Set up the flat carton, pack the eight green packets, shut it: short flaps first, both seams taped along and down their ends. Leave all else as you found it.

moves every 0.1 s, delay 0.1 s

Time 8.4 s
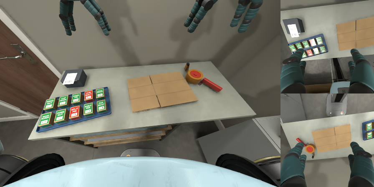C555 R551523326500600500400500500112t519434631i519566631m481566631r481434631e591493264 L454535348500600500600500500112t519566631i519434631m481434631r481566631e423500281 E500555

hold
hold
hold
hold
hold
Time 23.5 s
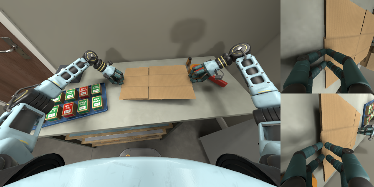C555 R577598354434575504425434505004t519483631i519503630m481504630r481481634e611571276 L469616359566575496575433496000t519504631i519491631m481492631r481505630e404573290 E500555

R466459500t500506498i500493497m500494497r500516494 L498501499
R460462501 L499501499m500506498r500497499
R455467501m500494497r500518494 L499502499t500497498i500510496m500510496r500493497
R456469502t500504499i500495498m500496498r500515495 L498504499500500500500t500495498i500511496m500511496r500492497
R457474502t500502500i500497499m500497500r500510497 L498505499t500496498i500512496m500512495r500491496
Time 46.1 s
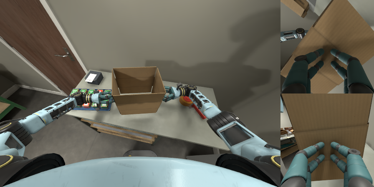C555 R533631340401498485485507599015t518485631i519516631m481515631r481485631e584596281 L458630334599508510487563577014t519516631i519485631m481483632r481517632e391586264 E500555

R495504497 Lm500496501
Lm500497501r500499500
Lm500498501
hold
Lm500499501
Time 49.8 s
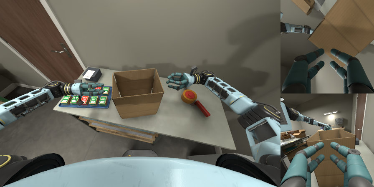C555 R543600343401499485485511598015t518485631i519515631m481515631r481485631e606579277 L448599329599509510487565574014t519516631i519485631m481485631r481515631e377566254 E500555

R500497498 L500498498
R500491498e498492502 L500491498e500491501
R500482499e498482502 L500482499e501482501
R500475499e497475502 L500474499e501475502
R500473498e497472502 L501473499e501474502
R501476498e498476502 L501476499e501477501
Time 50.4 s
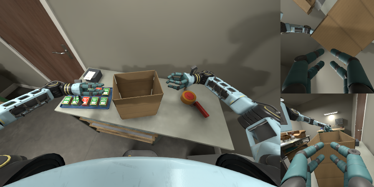C555 R543600343401499484484511598015t518485631i519515631m481515631r481485631e606578277 L447599329599509510487565574014t519516631i519485631m481485631r481515631e377564254 E500555

R501484498e498484502 L501484499e500485501
hold
R500497499 L500497499
hold
hold
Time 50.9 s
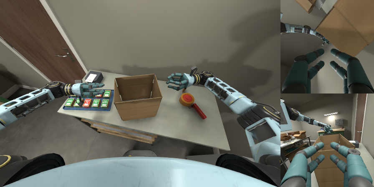C555 R543600343401499484484511598015t518485631i519515631m481515631r481485631e606580277 L448599329599509510487566574014t519516631i519485631m481485631r481515631e377566254 E500555

hold
R500499500512498500500 L503498498506502503500t500502500i500497500m500497500r500503500
R499498502525496500500 L505497498512503506500t500514500i500485500m500485500r500515500
R499498503536495500500 L507496498517505509500t500526500i500474500m500474500r500526500
R498498504541494500500 L507495499519506511500t500535500i500465500m500465500r500535500
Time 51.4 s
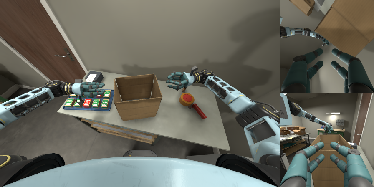C555 R543600343402503481481488598015t518485631i519515631m481515631r481485631e605579279 L449599329599513508486556581037t519527631i519474632m481474632r481526632e377565254 E500555

R498497504543494500500 L507494498520506511500t500538500i500460500m500461500r500539500
R498497504544493500500 L508494498521506512500t500526500i500470499m500470499r500530499
R498497503544493500500 L508494498521506512500t500515499
R499497503544493501500 L508495498521507511500t500505499
R499497503543493501500 L508495498521507511500
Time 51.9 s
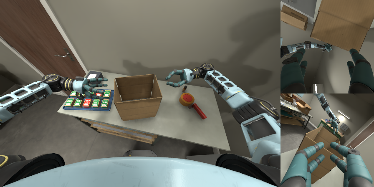C555 R542599345404516478473433569015t518485631i519515631m481515631r481485631e603578282 L452597329596528505487527595112t519565631i519435631m481435631r481565631e377563254 E500555

R499497504543492501500 L508495498521507511500
R498497504543491501500 L508495497521506511500
R498498504543490501500 L508494497520507511500
R498498503543489501500 L508494497520507511500
R498497503542488501500 L508495498520508511500
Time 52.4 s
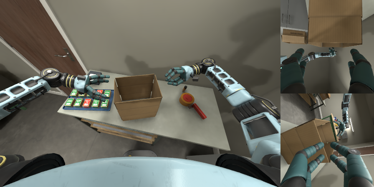C555 R542599347406526479470407519015t518485631i519515631m481515631r481485631e603578283 L455595328591540506494499600112t519566631i519435631m481435631r481566631e376561254 E500555

R498497503542486501500 L509495498520508511500
R499497504541485501500 L509495498519509511500
R499498504541484501500 L509495498519510511500
R499498504541484501500 L508495498518510511500
R498498503541483501500 L508495498518511511500
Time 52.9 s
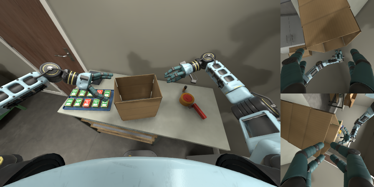C555 R541598349410538479474414456015t518485631i519515631m481515631r481485631e601577285 L458594328585553508509471595112t519566631i519435631m481435631r481566631e376560255 E500555

R498497503540482500500 L508495498518511511500
R498497503540480500500 L508495497518512511500
R498497503539479500500 L508495497517512511500
R498498503539479500500 L508495498516512511500
R498498503538478501500 L509495498516513511500
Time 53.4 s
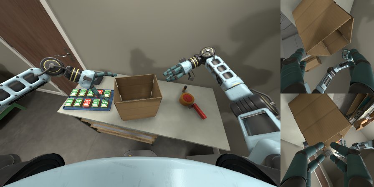C555 R540598351415549480495454411015t518485631i519515631m481515631r481485631e600575286 L461592327576564509531451581112t519566631i519435631m481435631r481566631e377560257 E500555

R498497504538477501500 L509495498516514512500
R498497504537476501500 L509495498516514512500
R498498504536475500500 L508495498515514512500
R498498503536475500500 L508495497514515512500
R498497503535474500500 L508495498514516512500
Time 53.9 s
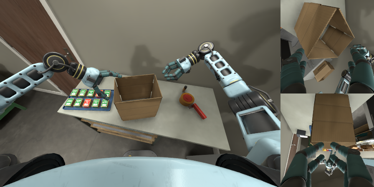C555 R539597354422559481528506404015t518485631i519515631m481515631r481485631e598574289 L465591327566574510555442560112t519566631i519435631m481435631r481566631e379561262 E500555

R498497503535473500500 L509495498514516512500
R498497503534471499500 L509495498514516512500
R498498504534471499500 L509495498514516513500
R498498503533470499500 L509495497514516513500
R498498503533470499500 L509495497514516513500
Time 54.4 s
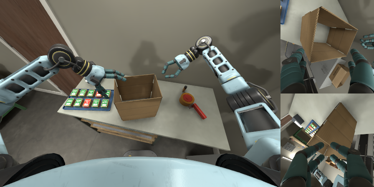C555 R539597356429569483562548437015t518485631i519515631m481515631r481485631e596572291 L468589327555583512577445533112t519566631i519435631m481434631r481566631e382562269 E500555

R498497503533470498500 L509495497513516512500
R498497503532470498500 L508496497513515512500
R498498502530472498500 L508496497513515511500
R498498502527475499500 L507496498512513510500e507494512
R499498501519483499500 L505497498508509507500e505495509
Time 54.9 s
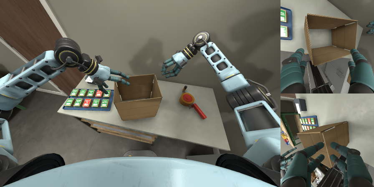C555 R538596357438577488578562495015t518485631i519515631m481515631r481485631e595570292 L471588326543589518590456504112t519566631i519435631m481434631r481566631e386562275 E500555

hold
hold
hold
hold
R497513498 L501512499
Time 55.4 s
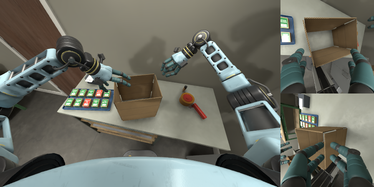C555 R538596358439579491578561512015t518485631i519515631m481515631r481485631e595570292 L472587326539590520592460496112t519566631i519435631m481434631r481566631e387560277 E500555

R495526497 L503525499
R493537496 L504535498500501500500
R491539496 L506537499
R484530495501501499500 L513529500
R476518494501501497500 L522519501
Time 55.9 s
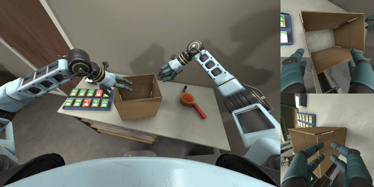C555 R535608357439579491578561512015t518485631i519515631m481515631r481485631e595574291 L473598326540590519592460496112t519566631i519435631m481434631r481566631e387563276 E500555

R469508493501501495500 L529511502
R465505493501500493500 L532510502
R464507494502500492500 L532512503
R464512494502500491500 L531516503i500503502
R467518495502500490500 L528520503
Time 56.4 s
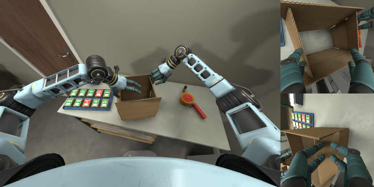C555 R521613355447585493584553512014t518485631i519515631m481515631r481487630e588576294 L486605328539590519592461496112t519566631i519431630m481432630r481566631e397569285 E500555

R470523495501500490500r500497501 L525525502i500505502
R476526496501500490500r500496501 L520530502500500499500m500503502
R482526496502500490500 L516533501500500500500i500504502
R488520497502500492500r500495501 L511531500500500504500i500501501m500504502
R492513497501500494500r500498501 L508526499499500510500i500499500
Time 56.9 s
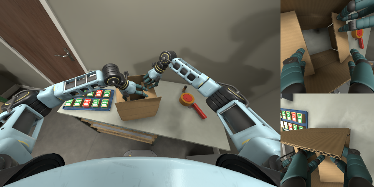C555 R512622354459591494590541513014t518485631i519515631m481514630r481485631e582577296 L494615329538591519592462495112t519566631i519436632m481432631r481566631e403573288 E500555

R495507498m500501501r500501500 L506522500498499516500
R498503499 L506518500497499520500i500499499m500504501
R500500499 L507516500497499522500m500504501
R501497499501500499500i500501501 L506514500497500522500
R505488500501501496500 L505512500498500518500
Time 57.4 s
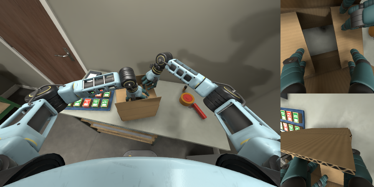C555 R511624354463593494592538513013t518485631i519514631m481514631r481485631e579577297 L497624329513598515599487497112t519566631i519434631m481434631r481566631e415574295 E500555

R509477500502500492500m500502501 L503508500499500513500
R514464502504499487500 L502506499500500508500
R516456502505498483500m500501500
R514454503508495481500m500499500 L500502499500500501500
R510457505510493481500
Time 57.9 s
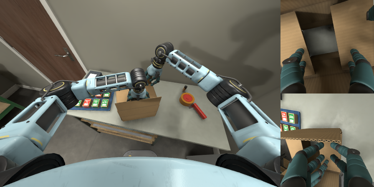C555 R516612355478598499596522516015t518485631i519516632m481516631r481485631e580570299 L498626330498599514600503497112t519566631i519434631m481434631r481566631e426573299 E500555

R504464513510490484500m500499500 L500501499
R499471522509489488500
R494479534506488493500
R491486540503488496500 Lm500504502r500501500
R493492531502491499500
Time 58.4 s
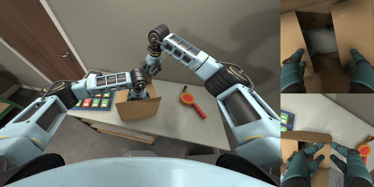C555 R516598366496600509594501533015t518485631i519516632m481515631r481485631e570557305 L498626330498599513600503497112t519566631i519434631m481434631r481566631e426573299 E500555

R496496517
R499499505501498500500
Lm500503501
R501500499
Lr500501500
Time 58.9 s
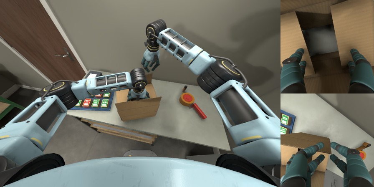C555 R515598370496599510593500538015t518485631i519516632m481515631r481485631e565555306 L498626330498599513600503497112t519566631i519434631m481434631r481566631e426573299 E500555

Lm500503501
R498503499500499500500
R494508499500496500500
R493512499500495500500
R494514499 Lm500502501
R498513495
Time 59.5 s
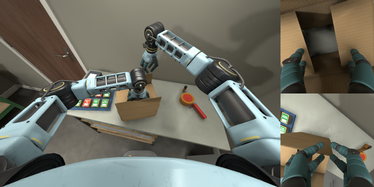C555 R513601370496599509591500542015t518485631i519516632m481515631r481485631e563556305 L498626329498599513600503497112t519566631i519434631m481434631r481566631e426573299 E500555

R502509489500500500500
R504505482499500500500
R506507478498500499500r500499501e515511497
R507509476498500499500e516514496
R507513473498500499500
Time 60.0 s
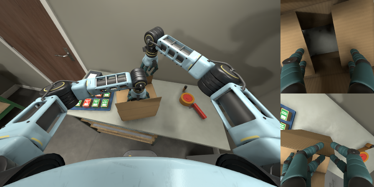C555 R514603364496600508591500542015t518485631i519516632m481515631r481486630e569560305 L498627330498599513600503497112t519566631i519434631m481434631r481566631e426573300 E500555

R507518471497500499500r500497502
R507523472497500498500m500501500 Lm500502500
R507527475497501498500
R505530480497501498500m500501500r500497502
R504533485497500499500r500497502 Lm500502501
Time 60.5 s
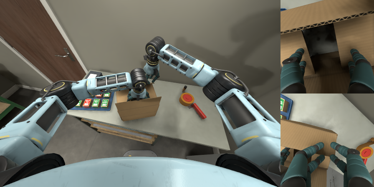C554 R516611354498600504591500542015t518485631i519516632m481515631r481486630e575566303 L498627330498599514600503497112t519566631i519434631m481434631r481566631e426573300 E500555

R503535490497500499500 Lr500500499
R502535493498500499500 Lm500502501
R501532497498501498500
R502519498 L498494499
R504496500 L494480498
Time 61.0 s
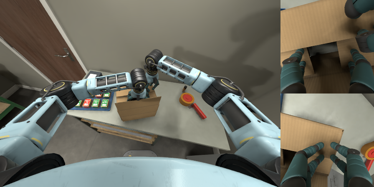C555 R517624351500600500591500542015t518485631i519516632m481515631r481484632e575571301 L498626330498599513600503497112t519566631i519434631m481434631r481566630e426573300 E500555

R506475498500500500500 L489466498
R508461496 L484455499m500499500
R509453491r500501500 L479450501r500499501
R508449485 L474446503
R506453476499500499500r500501500e514478501 L465450505503503499500
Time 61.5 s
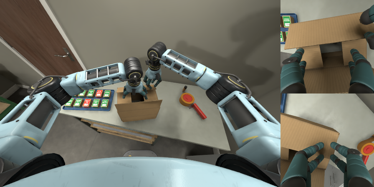C555 R519611349500600500591500542015t518485631i519516632m481515631r481484632e578567301 L492611330498599514600502497112t519566631i519434631m481434631r481566631e421568300 E500555

R501463464497500498500r500501499e513477501 L454459505506507498500
R495476453495500497500e514472500 L445470505510511497500
R490485445493500497500r500501499e511472500 L438478505512514496500
R485491442493500497500e505475501 L434483505514515495500
R479495443493500497500e496485503 L433485504514516495500
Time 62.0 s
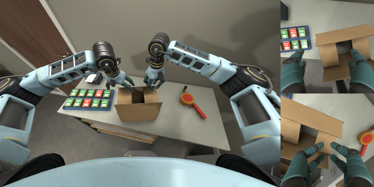C555 R518598330503600495591500542015t518485631i519516632m481515631r481485631e585555301 L469596333507596527598498481112t519566631i519434631m481434631r481566631e397560287 E500555

R473498447 L436487504514516495500
R469499454 L441488504513515495500
R474500465 L455490503511511497500
R484500479 L473494502
L490497500503503500500
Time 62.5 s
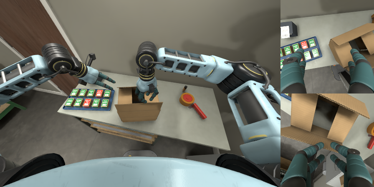C555 R507598313505600491591499542015t518485631i519516632m481515631r481485631e580553304 L447591335520589541593497462112t519566631i519434631m481434631r481566631e380555264 E500555

hold
L502499500500500500500
hold
R500499496500501500500
R500499486500507500500
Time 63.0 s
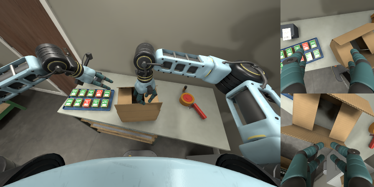C555 R506598312504599491591500542015t518485631i519516632m481515631r481485631e579553303 L446591335520589541592497462112t519566631i519434631m481434631r481566631e378555263 E500555

R501500476500512500500
R502505478500512500500
R503511486
R502514495
R501514500
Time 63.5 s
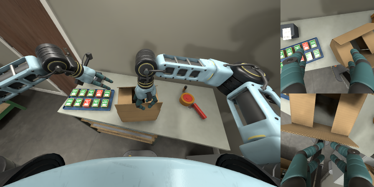C555 R507601306503599490595500530015t518485631i519516632m481515631r481485631e580555303 L446591336520589541592497462112t519566631i519434631m481434631r481566631e379555263 E500555

R500510506500500501500
R500506512501500501500
R500506518
R499507522502500501500
R499511525
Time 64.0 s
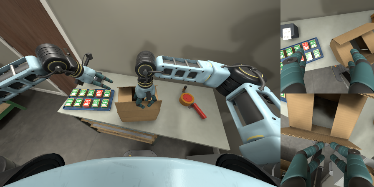C554 R506603312503600492595500530014t518485631i519515631m481515631r481485631e580556304 L446591336520589541592497462112t519566631i519434631m481434631r481566631e378555264 E500555

R498515528502500501500
R498520528502500501500
R499525526503499501500t500501500
R499528522503499501500
R500530517503500502500
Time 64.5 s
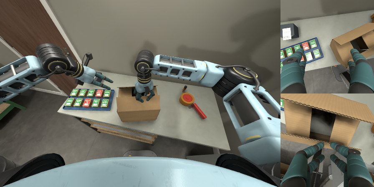C555 R506609322502600495595500530014t518485631i519515631m481515631r481485631e578557303 L446591336520589541592497462112t519566631i519434631m481434631r481566631e379555263 E500555

R500532511503500502500t501500500
R501533507
R501533503502500501500i500499501
R501528499502500501500
R502509493
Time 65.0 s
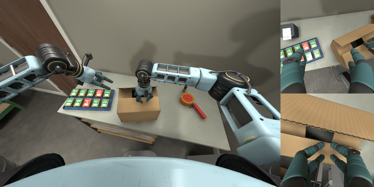C555 R505622327501600499595500530014t519485631i519515631m481515631r481485631e577562302 L446591336520589541592497462112t519566631i519434631m481434631r481566631e379555263 E500555

R503488487
R506470483
R510461483
R518456486i500501500 L502500499
R526454490 L505500499500501500500
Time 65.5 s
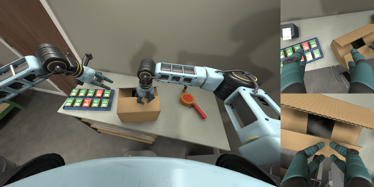C555 R508612321500600500595500530012t519485631i519513631m481515631r481485631e583559302 L446591336520589541592497462112t519566631i519434631m481434631r481566631e379555263 E500555

R534458494i500502500 L515499500502504499500
R538465495 L528498502504508498500
R540475497 L546497503507513497500
R542483497 L560496505509518495500
R544488498 L570496506510521494500
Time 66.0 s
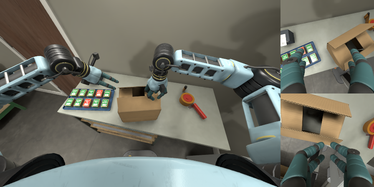C555 R521600320499600500595500530014t519485631i519515631m481515631r481485631e593554298 L456591337526586543588497452112t519566631i519434631m481434631r481566631e381557267 E500555

R543491498 L573496506511522494500
R538493499 L568496505510520495500
R532495499 L557496504509517495500
R520496498 L536497502506511497500
hold
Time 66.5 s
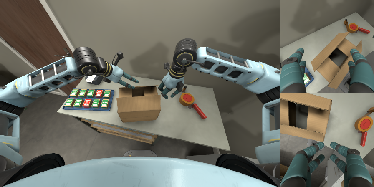C555 R537596320499600500595501530014t519485631i519515631m481515631r481485631e605552289 L484589340545578544571499429112t519566631i519434631m481434631r481566631e391563281 E500555

L505499499
hold
hold
L500500499
R507500504500506500500t500488500i500511500m500512500r500488500 Lt500488500i500512500m500512500r500488500
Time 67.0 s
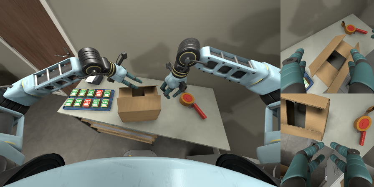C555 R538596320500600500595500530014t519485631i519515631m481515631r481485631e607552287 L487589340547577544569500427112t519566631i519434631m481434631r481566631e394564284 E500555

R518501511499517499500t500486500i500514500m500514500r500486500
R529502517498528498500 Lt500489500i500511500m500511500r500489500
R537503521497535498500 Lt500490499i500510499m500510499r500490499
R540504522496539498500 Lt500496500i500509500m500510500r500491500
R541506520496541497500 Lt500496500i500504500m500504500r500496500
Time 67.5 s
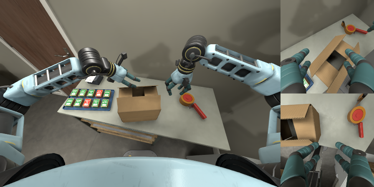C555 R549597327501600496600499492041t519471631i519529632m481529631r481471631e610552284 L486589340547577544569500427083t519549631i519450631m481450631r481550631e393564284 E500555

R541509517497541496500 Lt500496500i500504500m500504500r500496500
R539512514497541496500 Li500505500m500504500r500495500
R537516511498541495500 Lt500486499i500521499m500520499r500479499
R533520508498541495500e507502491 Lt500496500i500506500m500506500r500494500
R529524505499541494500 Lt500502500i500497500m500498500r500503500
